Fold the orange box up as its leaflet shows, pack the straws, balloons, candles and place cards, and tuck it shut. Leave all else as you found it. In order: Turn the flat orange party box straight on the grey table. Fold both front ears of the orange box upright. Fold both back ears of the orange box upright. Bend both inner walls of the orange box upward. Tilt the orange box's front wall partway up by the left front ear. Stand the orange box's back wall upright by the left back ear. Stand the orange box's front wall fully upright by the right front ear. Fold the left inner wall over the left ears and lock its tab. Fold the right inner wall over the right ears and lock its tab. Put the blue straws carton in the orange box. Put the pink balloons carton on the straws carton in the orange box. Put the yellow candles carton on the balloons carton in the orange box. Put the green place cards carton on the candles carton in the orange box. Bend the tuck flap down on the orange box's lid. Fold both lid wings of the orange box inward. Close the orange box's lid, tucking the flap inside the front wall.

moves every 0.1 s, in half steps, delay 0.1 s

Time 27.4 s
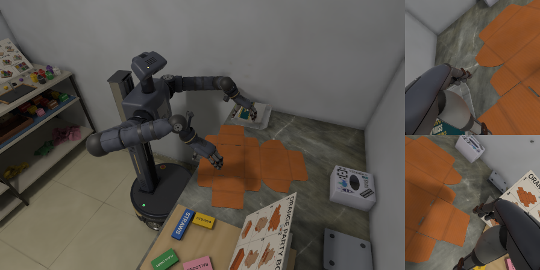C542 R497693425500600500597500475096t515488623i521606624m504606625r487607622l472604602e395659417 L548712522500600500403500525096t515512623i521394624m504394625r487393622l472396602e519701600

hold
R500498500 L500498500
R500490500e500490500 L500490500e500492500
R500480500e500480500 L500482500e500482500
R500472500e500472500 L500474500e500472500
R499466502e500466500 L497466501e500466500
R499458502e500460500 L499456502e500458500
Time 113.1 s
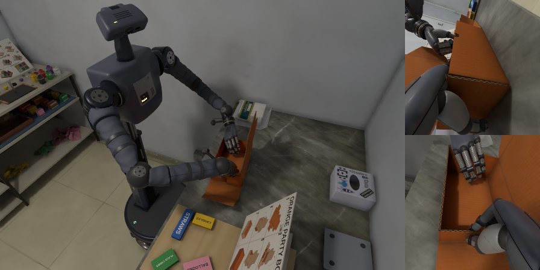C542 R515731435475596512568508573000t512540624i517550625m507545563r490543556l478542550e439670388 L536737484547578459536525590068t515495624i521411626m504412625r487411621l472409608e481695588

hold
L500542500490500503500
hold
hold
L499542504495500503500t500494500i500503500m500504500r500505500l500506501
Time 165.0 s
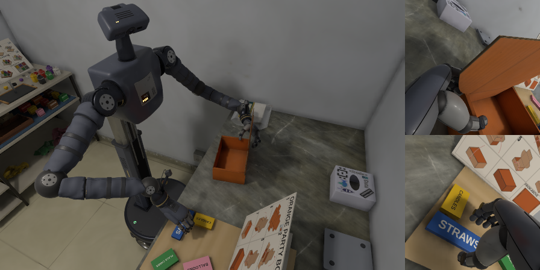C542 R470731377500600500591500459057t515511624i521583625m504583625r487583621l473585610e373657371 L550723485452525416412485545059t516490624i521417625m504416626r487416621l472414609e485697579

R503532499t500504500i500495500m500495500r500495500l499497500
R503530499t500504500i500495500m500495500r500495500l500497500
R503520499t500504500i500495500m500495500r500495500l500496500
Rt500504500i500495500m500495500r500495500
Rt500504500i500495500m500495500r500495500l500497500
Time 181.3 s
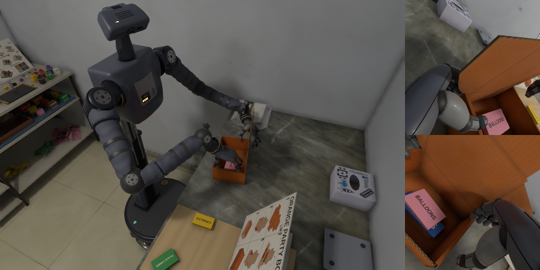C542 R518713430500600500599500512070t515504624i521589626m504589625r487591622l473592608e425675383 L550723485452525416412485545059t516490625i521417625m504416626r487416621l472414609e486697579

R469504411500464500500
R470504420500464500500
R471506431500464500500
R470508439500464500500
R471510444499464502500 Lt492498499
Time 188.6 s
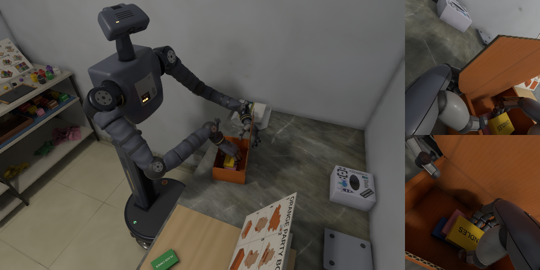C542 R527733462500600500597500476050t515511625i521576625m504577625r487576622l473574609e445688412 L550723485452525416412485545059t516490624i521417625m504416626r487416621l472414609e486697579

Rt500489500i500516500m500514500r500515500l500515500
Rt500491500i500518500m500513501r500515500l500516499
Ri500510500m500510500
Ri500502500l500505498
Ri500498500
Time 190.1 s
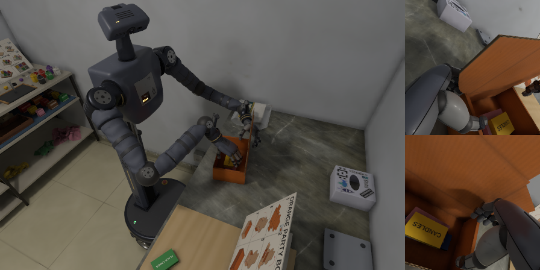C542 R520713439500600500593500464076t515501625i521592625m504592625r488592622l472594608e438681395 L550723485452525416412485545059t516490624i521417625m504416626r487416621l472414609e486697579

R471502397499516502500
R468504396499516502500
R463502397500516500500e434482450
R457504401500516500500e433480454 Lt491498499
R452506406500516500500e429480459
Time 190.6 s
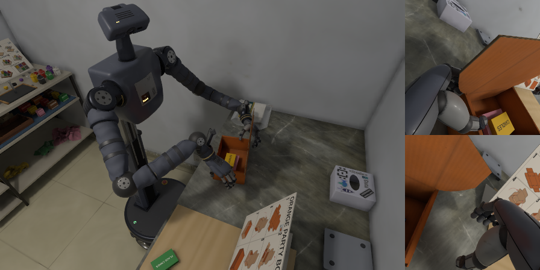C542 R510713411500600500587500450076t515501625i521592625m504592625r488592622l472594608e420677382 L550723485452525416412485545059t516490624i521417625m504416626r487416621l472414609e486697579

R447506408500518500500
R442506411500516500500
R437508413499516502500
R434510414499516502500
R433510416500516500500
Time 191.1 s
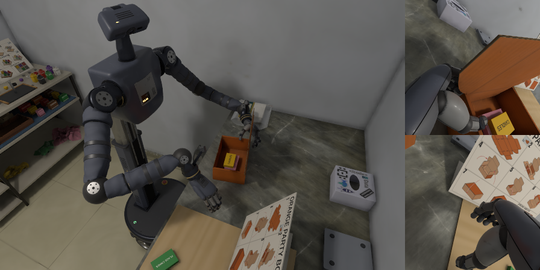C542 R494715387500600500578500437076t515501625i521592625m504592625r488592622l472594608e399671374 L550723485452525416412485545059t516490624i521417625m504416626r487416621l472414609e486697579

R433508416500514500500e422454480
R433508416500514500500e427448484
R433510416500516500500
R433510416500516500500
R434508414499516502500
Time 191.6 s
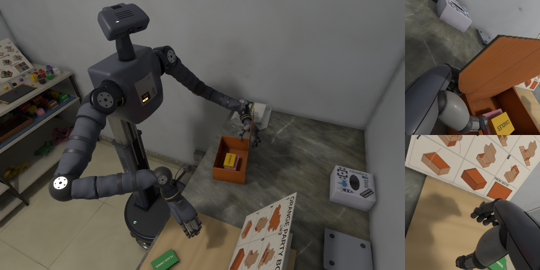C542 R475718364500600500568500427076t515501625i521592625m504592625r488592622l472594608e379658370 L550723485452525416412485545059t516490624i521417625m504416626r487416621l472414609e486697579

R433510416499516502500
R435514417500514500500
R440526423500514500500
R456556443500510500500
R474576466500506500500
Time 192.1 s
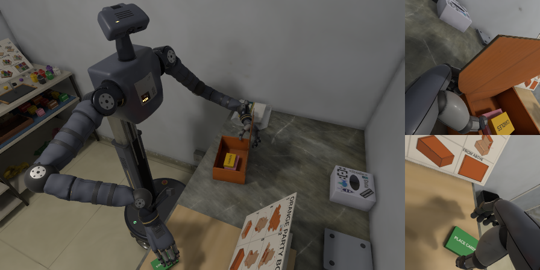C542 R459725344500600500559500419076t515501625i521592625m504592625r488592622l472594608e369648370 L550723485453525416412485545058t515490624i521417625m504416626r487416621l472414609e486697579

R488554485
hold
hold
hold
R502500501
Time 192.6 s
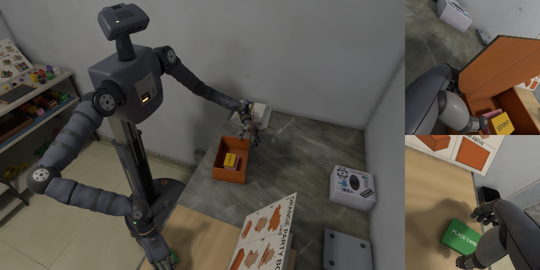C542 R457731342500600500558500418076t515501625i521592625m504592625r488592622l472594608e369651371 L550723485452525416412485545059t516490624i521417625m504416626r487416621l472414609e485697579

R503504499t500504500i500495500m500495500r500496500l500495502
R503516499
R500526500t500504500i500495500m500495500r500496500l500495501
R498532499t500504500i500495500m500495500r500496500l500496500
R499530497t500504500i500495500m500495500r500496500l500497500
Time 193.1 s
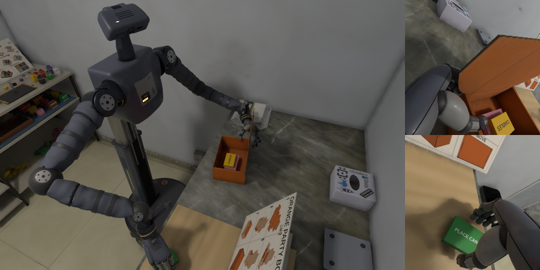C542 R457736341500600500558500418066t515505625i521586625m504586625r488587622l473587609e370653371 L550723485452525416412485545059t516490624i521417625m504416626r487416621l472414609e485697579

R500518500t500504500i500495500m500495500r500495500l500496500
Rt500504500i500495500m500495500r500495500l500495500
Rt500504500i500495500m500495500r500495500
Rt500504500i500495500m500495500r500495500l500496500
Rt500504500i500495500m500495500r500495500l500496500
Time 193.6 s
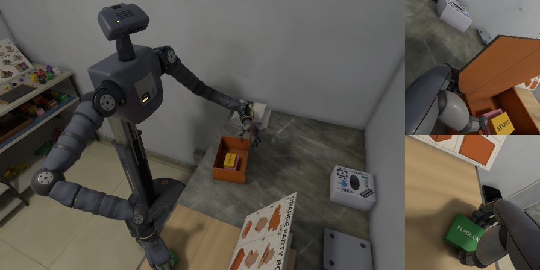C542 R457738341500600500558500418053t515511625i521579625m504579625r488580622l473580609e370655371 L550723485452525416412485545059t516490624i521417625m504416626r487416621l472414609e485697579

Rt500499500i500495500m501500500r500495500l500496500
Rt500502500i500499500r500495500l500496500
R502502501t500507500i500498500m500499500r500499500
R502492501t501513499i500497500m500497500r500499500
R505452504t501514498i500495499
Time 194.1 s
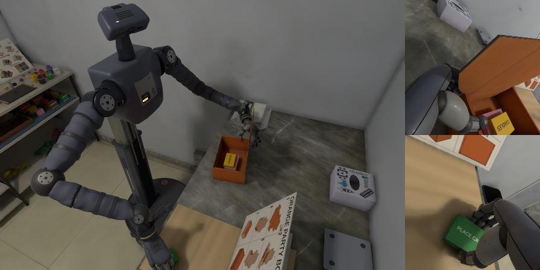C542 R457738342500600500558500418051t515512625i521578626m504578625r488577622l473575609e370654371 L550723485453525416412485545059t516490624i521417625m504416626r487416621l472414609e485697579

R512414508i500493499m500496499r500498499 Lt492497500
R529412533499494502500t499512499i500492499m500495499l500498500 Lt492497500
R547432556499490502500
R562460574500486500500e529520495
R568480580500486500500
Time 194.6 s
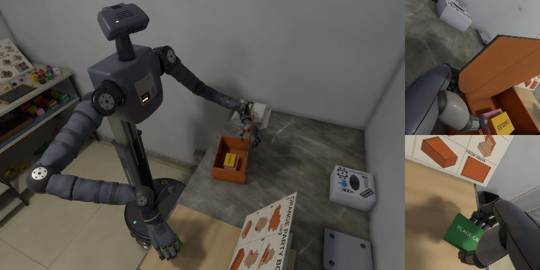C542 R465719352500600499563500422050t515512624i521577625m504577625r488577621l473573609e372651370 L550723485452525416412485545058t516490625i521417625m504416626r487416621l472414609e486697579

R571490583500486500500
R571490583502484501500 Lt492498499
R571490583502484501500
R569490584500484500500
R569490584500484500500 Lt492498499
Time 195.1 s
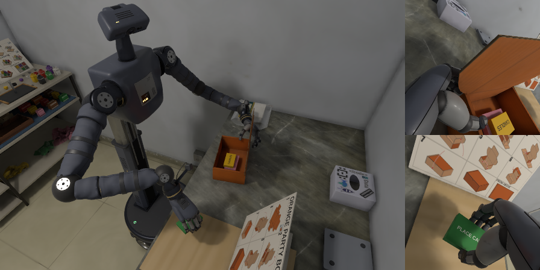C542 R484716375499600500573500432050t515512624i521577625m504577625r488577621l473573609e388665371 L550723485452525416412485545058t516490625i521417625m504416626r487416621l472414609e486697579

R571488583500486500500e577538516
R571488583500486500500e582534519
R569490584500484500500e581530523
R566490586500484500500e580528527
R563490587501484498500e580522531
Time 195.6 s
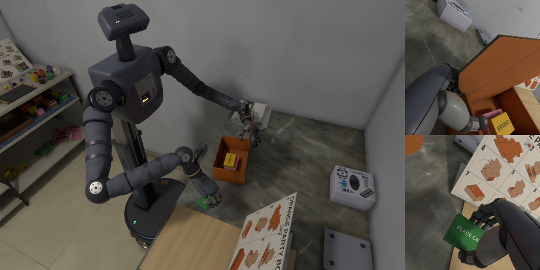C542 R502713398499600500582500443050t515512624i521577625m504577625r488577621l473573609e410674377 L550723485452525416412485545059t516490624i521417625m504416626r487416621l472414609e486697579

R560492592501484498500
R555494595500484500500
R548496596500484500500
R543498599500484500500
R537498601500484500500e565508545
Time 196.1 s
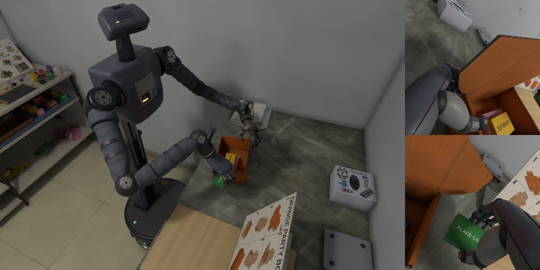C542 R516712424500600500590500456050t515512624i521577625m504577625r488577621l473573609e429679388 L550723485452525416412485545059t516490624i521417625m504416626r487416621l472414609e486697579

R534500605500484500500e562506548
R532500604500484500500e559506552
R530502603500484500500
R531508601501484498500
R527524594501484498500
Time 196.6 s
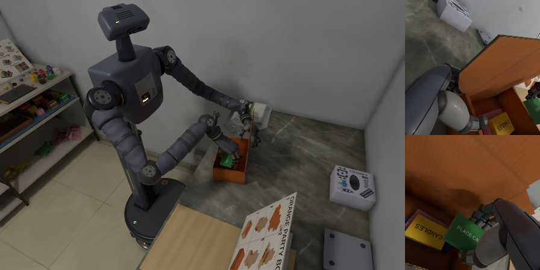C542 R525712452500600499596500470050t515512624i521577625m504577625r488577621l473573609e445681403 L550723485452525416412485545059t516490624i521417625m504416626r487416621l472414609e486697579

R521558568502488501500
R512582540502494501500e500524532
R505572516
R501548503
R501524498
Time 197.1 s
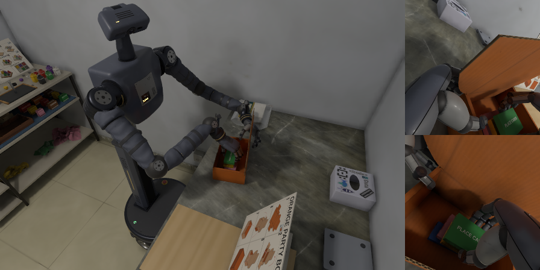C542 R527728463500600500597500476050t515512624i521577625m504577625r488577621l473573609e446686411 L550723485453525416412485545059t516490624i521417625m504416626r487416621l472414609e486697579

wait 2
Rt499509499i500495499m500497499r500499500
Rt500503500i500499500m500499500r500499500
Rt500499500i500501500m500501500r500501500l500501500
Rt500498500i500503500m500503500r500503500l500503500
Rt500497500i500504500m500504500r500504500l500504500
Rt500496500i500505500m500505500r500506500l500506500 Lt491499499
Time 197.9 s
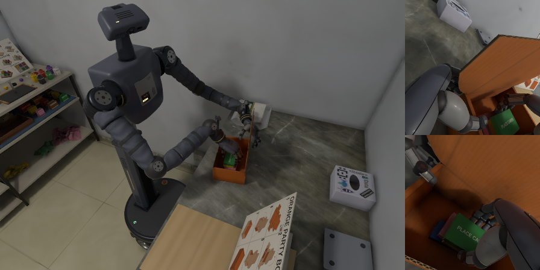C542 R527729462500600500597500476054t515510624i521579625m504579625r488579622l473575609e446687411 L550723485452525416412485545058t516490624i521417625m504416626r487416621l472414609e485697579

Rt500491500i500511500m500511500r500512500l500517499
Rt500494500
hold
hold
hold
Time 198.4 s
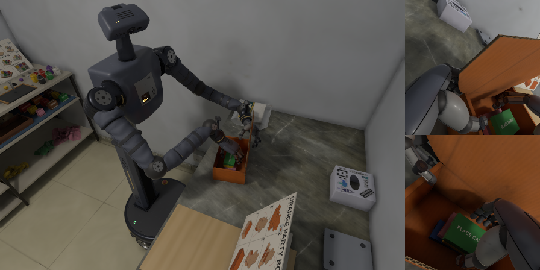C542 R527729462500600500597500476074t515502624i521591625m504591625r488591622l473591609e446687411 L550723485453525416412485545059t516490624i521417625m504416626r487416621l472414609e486697579

R502502501
R502490501
R502450501
R501408496 Lt491498499
R500392487505498497500e517462474
R498394474512498496500e505464461
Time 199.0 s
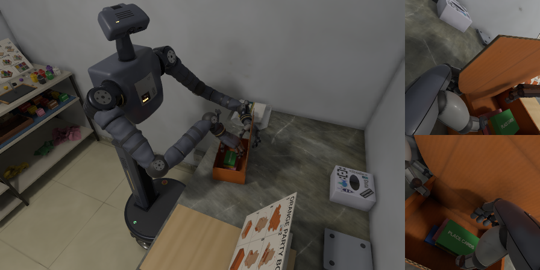C542 R527713461501600502597499476074t515502624i521591625m504591625r488591622l473591609e449681408 L550723485452525416412485545059t516490624i521417625m504416626r487416621l472414609e486697579

R496400456522498493500e483474450
R494410443529498489500e463484441
R493418434534496486500
R493424432536496487500
R493428432536496487500 Lt491498500
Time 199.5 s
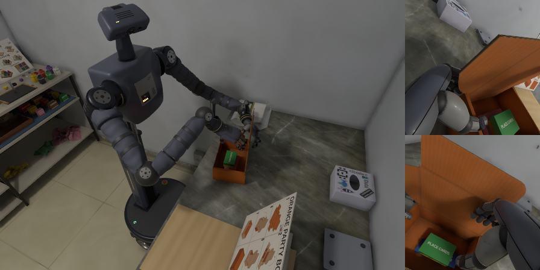C542 R526688447511595528597495478074t515502624i521591625m504591625r488591622l473591609e439677393 L550723485453525416412485545059t516490624i521417625m504416626r487416621l472414609e486697579

R493428434536498487500
R495428435536498487500
R495428433534496486500
R493430432534496486500
R495438439532498488500
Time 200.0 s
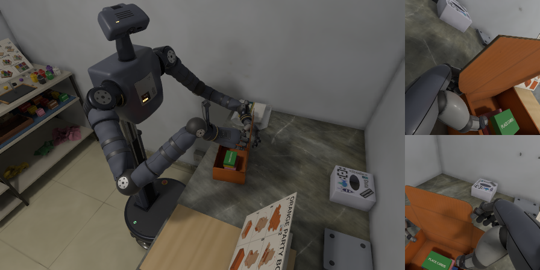C542 R524667431521579558597490479074t515502624i521591625m504591625r488591622l473591609e426675384 L550723485452525416412485545059t516490625i521417625m504416626r487416621l472414609e486697579

R498464463520500492500
R501488490
hold
R503502503500500500500 Lt491498499
hold
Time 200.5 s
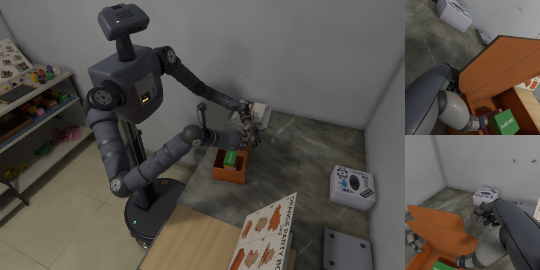C542 R524662426524573564597488478074t515502624i521591625m504591625r488591622l473591609e424675382 L551723485452525416412485545059t516490625i521417625m504416626r487416621l472414609e486697579

hold
Rt500499500i499503500m500493499r500498500 Lt492498498
Rt500494500i497508500m500474489r500480496l500492502
Rt500489499i495512499m501460471r501460480l504466497
Rt500488498i495511498m502463459r502454457l507449475
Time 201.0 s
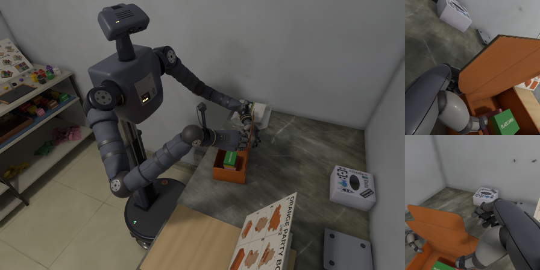C542 R524662426524573565597488478070t515496624i518599625m504564613r488569616l474578612e423675382 L550723485452525416412485545058t516490624i521417625m504416626r487416621l472414609e486697579

Rm502480462r502470454l504461454
Rr501490470l502485456 Lt491498500
Rt500498500r501499489l500499478
Rl500501492
Rt500502501i500498501m500500499r500500495l500500496
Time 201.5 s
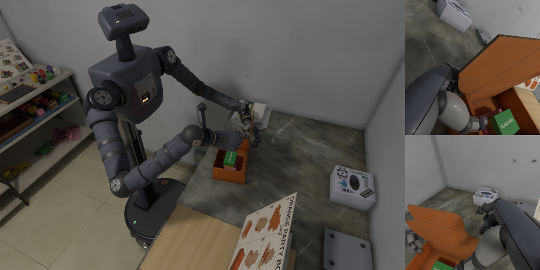C542 R524662426524573564597488478072t515487623i515605624m506544575r490540570l479538563e424675382 L550723485453525416412485545059t516490624i521417625m504416626r487416621l472414609e486697579

R507502498503500499500t500516502i500485502 L500510500
R512502496507498498500i500483502 L500512500
R517502493510498497500t500513500i500487500 L501512503
R519500494510500497500t500509499i500490499
R519502494510500497500t500511500i500489500
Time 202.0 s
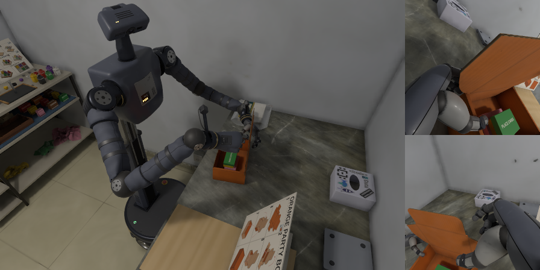C542 R526662425525568569597487478045t515506624i515587625m506544574r490540566l479539559e424676384 L550723485452525416412485545059t517490624i521417625m504416626r487416621l472414609e486697579

R517502493510498495500t500514500i500487500 L500510500
R517502493510498495500t500512500i500488500
R519500494510500497500t500509500i500488500 Lt489498499
R518502496510500497500t500508500i500495500
R519502494510500497500t500507500i500495500
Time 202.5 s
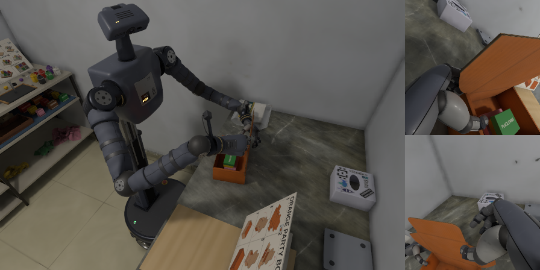C542 R531662424526561575596485478020t515522625i515569625m506544574r490540566l479539559e426679386 L551723485452525416412485545059t517491624i521417625m504416626r487416621l472414609e486697579

R517502493510500497500t500502499i500495499m500500499
R518502496510500495500t501505498i501490498m500500497r500501498l500501498 Lt488497499
R518504498510498495500t500501500i500499500m500499500r500501500l501500500
R520504498510498497500t500505500i500498500m500500499r500500499l501500500
R523506501510500497500t500500501i499504501m500500502r500500501l500500501
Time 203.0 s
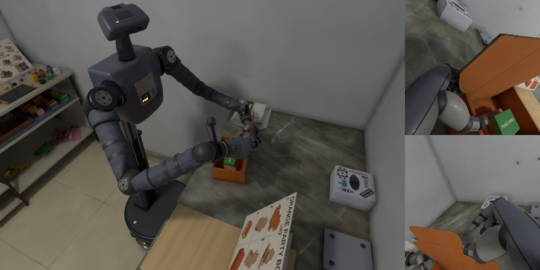C542 R535662423528552581596484477011t515527624i516564625m506543573r490541565l479539559e428681389 L550723485452525416412485545059t517490624i521417625m504416626r487416621l472414609e486697579

R523510508510500497500t500501500i500499500
R521512513508500496500t500498500i499503500l500500501
R519514519505500497500
R513516523
R513516525 Lt487497499
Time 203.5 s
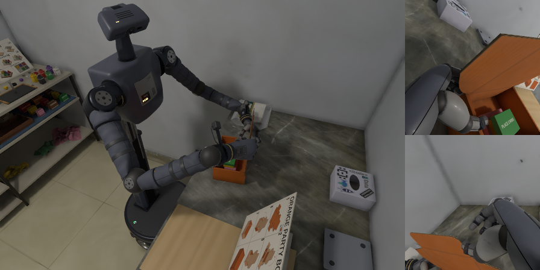C542 R540665427529547584596483477013t515527624i515566625m506544574r490541566l479539560e431683393 L551723485452525416412485545059t517491624i521417625m504416626r487416621l472414609e486697579

R512514527
R510516527
R511516525
R511514525
R509512518 Lt487496499
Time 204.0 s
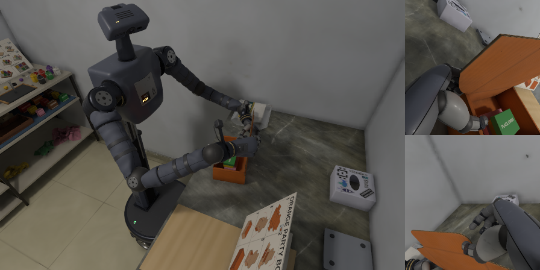C542 R542669434529547584596483477013t515527624i515566625m506544574r490541566l479539560e433686396 L551723485452525416412485545059t516491625i521417625m504416626r487416621l472414609e486697579

R506506508
hold
hold
R502506513t500504500i500497500
R501512523
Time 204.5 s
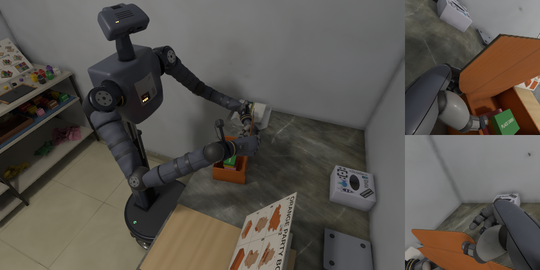C542 R542670436529547584596483477012t515527624i515566625m506544574r490541566l479539560e433686397 L550723485452525416412485545059t516490625i521417625m504416626r487416621l472414609e486697579

R500510519i500497500 Lt487496498
Rt500503500i500496500
Rt500503500
Ri501496500 Lt487497498
Rt500503500i501496500
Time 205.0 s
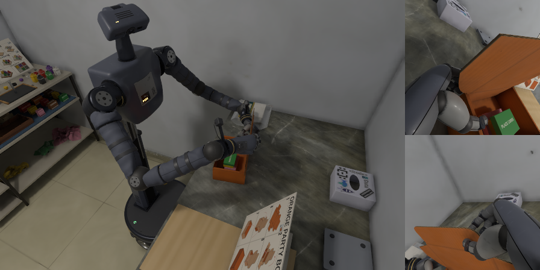C542 R542671439529547584596483477004t515533624i516561625m506543574r490541566l479539560e433687398 L550723485452525416412485545059t516490624i521417625m504416626r487416621l472414609e486697579

Rt500503500
Ri500496500
R502502501499500497500t500503500i500496500
R497504501496500486500t500503500i500496500
R491504501494500473500t500503500i501496500 Lt487497499
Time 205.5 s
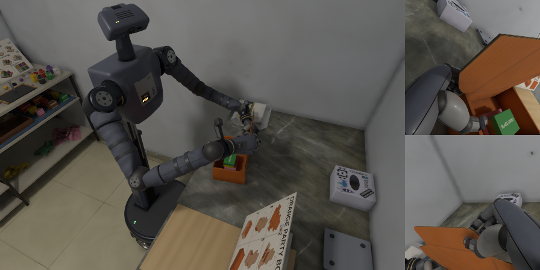C542 R542671439531547583595478477000t515537624i516555625m506543574r490541566l479539560e432688399 L550723485452525416412485545059t516490624i521417625m504416626r487416621l472414609e486697579

R486504504493500466500t500503500i501496500
R486506504493500466500t499500500i500499500
R488508504493500466500t500509497i501490496m500500499r500500499l500500499
R488512504493500466500t502519492i504480490m500500497r500500497l500500497
R488514504492500468500t503526488i506473486l501500497
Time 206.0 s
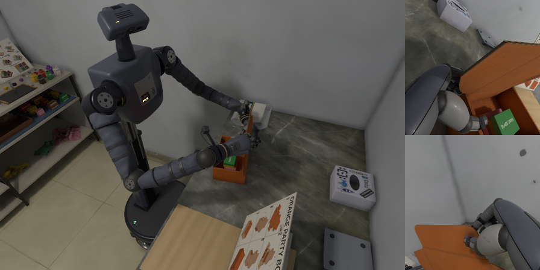C542 R538672440545540580583448480000t517539624i516553625m506544573r490541565l478539558e424697404 L550723485452525416412485545058t516490624i521417625m504416626r487416621l472414609e486697579

R488516504492500468500m500500497r500500497
R488518504491500465500t500523489m500500497r500500497l501501498
R488524504491500465500i505473486m500500497l501501498
R488532504490500467500m500500497r500500497l500500498
R488538504492498468500t497520491i506472485m500500497r500500497l500500498e490526549 Lt487498499
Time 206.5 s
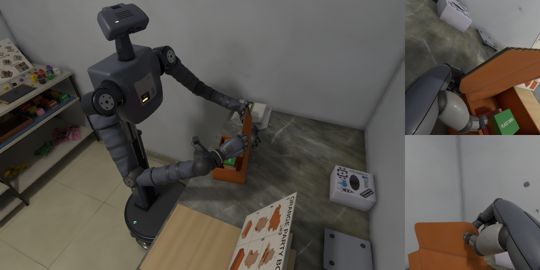C542 R534674441557530577561423485000t521544622i517554625m506544568r490540561l479540555e420705417 L550723485453525416412485545058t516489624i521417625m504416626r487416621l472414609e486697579

R488542504492498468500e489520539
R490546503490500467500t492516493m500500497r500501497l500501498e492516535
R497550503490500467500t496517492i506471486m500500497l500501498e500512536 Lt487500498
R501556503492500468500e509508537
R502556501491500470500
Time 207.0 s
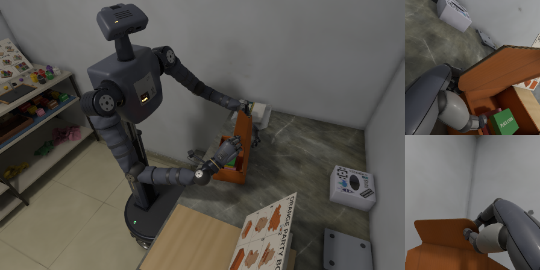C542 R530681442564516575533406492000t522548621i516558627m506544564r490541557l478541552e419709426 L550723485453525416412485545057t515489624i521417625m504416626r487416621l472414609e486697579

R501548503491500470500i506468484m500501498r500501499l500501499 Lt488501499
R504542501492500468500
R508540501492498468500t499519490r499501499
R513538500492498468500
R513532498493498472500
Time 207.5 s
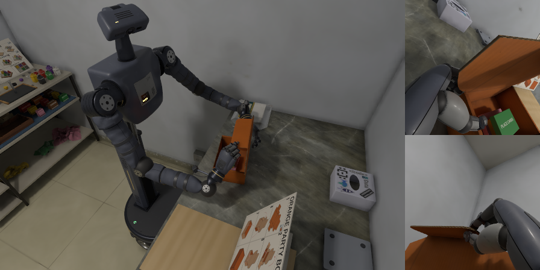C542 R530690441567500574501400499000t520545622i516558627m506545562r490542556l478542551e428707431 L550723485453525416412485545059t515490625i521417625m504416626r487416621l472414609e486697579

R508510501497498495500t501521489i505469485r500501500
R499488504502498520500
R492478504504500531500 Lt488498498
R495474503506500532500 L499512502501500498500
R501474503508498532500t502521489i505470486
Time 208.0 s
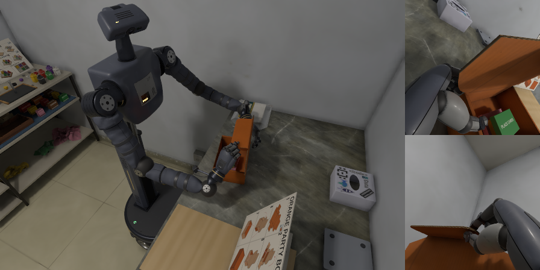C542 R529687442567506574512401497000t520545622i516557626m506545562r490543556l478542551e424708431 L550723485452525416412485545059t516490624i521417625m504416626r487416621l472414609e486697579

R506476502508498532500e470504475 Lt489499499
R506476500509500530500e469500460
R504478501507500528500e472496451 L499512502
R503486503504500518500e482496464
hold
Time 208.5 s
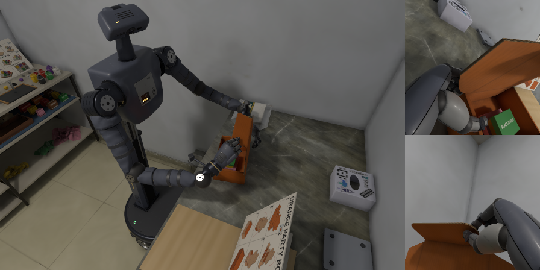C542 R530681442564517575535407491000t522545622i516556626m506545562r490543556l478542551e417708422 L550723485453525416412485545059t516491624i521417625m504416626r487416621l472414609e486697579

R504502501501498503500
Rt501521489i506473487 Lt488498499
hold
Rt501516492i504479491 L501510504
Rt500505498i501492498 L507500522e502492513
Rt500499500i500501500 L514490545
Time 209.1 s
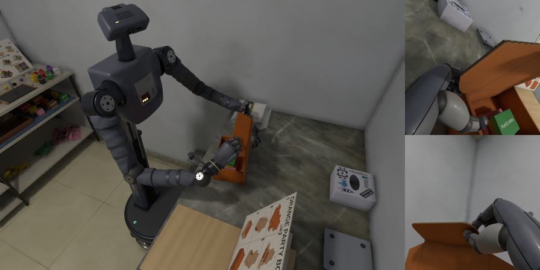C542 R530681442564517575536407491000t522545622i516556626m506545562r490543556l478542551e417708422 L550723485452525416412485545058t516490624i521417625m504416626r487416621l472414609e486697580

Rt500498500i500502500 L522488573t489499499
R499500497t500497500i500502499 L524490591
R487492483499500502500t500496500i500503499 L520476591499500497500t504501501
R472484463500500506500t496487502i499510499m500499505r500499502l500498504 L510464584501498496500t509501501
R467482447502500511500t495487502i499508499m500499504r500498506l500499503 L497442566504496493500t509501501
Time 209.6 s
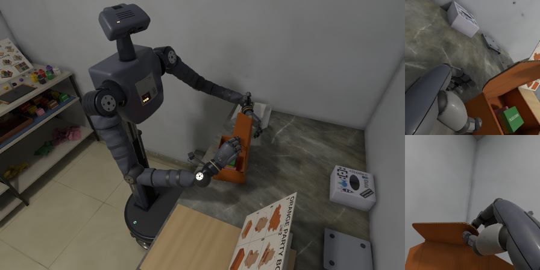C542 R528680439563519575538408491000t522541622i516561626m506545562r490543556l478542551e414708418 L556718506453526415411486544058t508489624i521417625m504416626r487416621l472414609e484691591

R471484442502502518500t495489502i500505500m500499507r500499504l501498506 L485424552507494492500e479450575
R485488444504502525500t496494501i499500500m500500504l501500503 L479416544507492492500e477438579
R498492449504502531500i500499500r500498503l500500503 L478414539507492492500e476434572
R506496451504502533500m500500502r500498504l500500502 L477414537507492492500
R508496452504502533500m500500502 L478420533507494492500
